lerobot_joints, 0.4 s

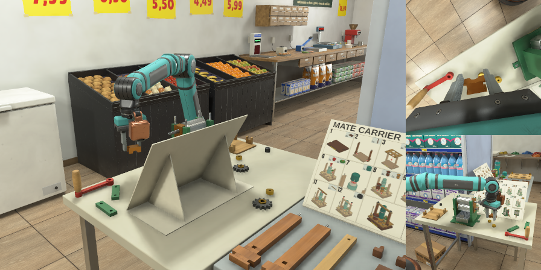R joints 44 20 76 0 83 -47, 640 -556 939, 0 0 -100, -6 100 0, 45. Base. Camera 1889 -863 1401, -85 42 -31, 44 90 0
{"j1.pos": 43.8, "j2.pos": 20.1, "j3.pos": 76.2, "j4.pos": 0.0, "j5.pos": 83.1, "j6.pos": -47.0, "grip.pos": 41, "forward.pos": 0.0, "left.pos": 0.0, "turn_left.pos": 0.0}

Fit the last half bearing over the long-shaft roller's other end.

{"j1.pos": 39.9, "j2.pos": 14.9, "j3.pos": 72.8, "j4.pos": 0.0, "j5.pos": 92.0, "j6.pos": -20.3, "grip.pos": 32, "forward.pos": 0.0, "left.pos": 0.1, "turn_left.pos": 0.0}
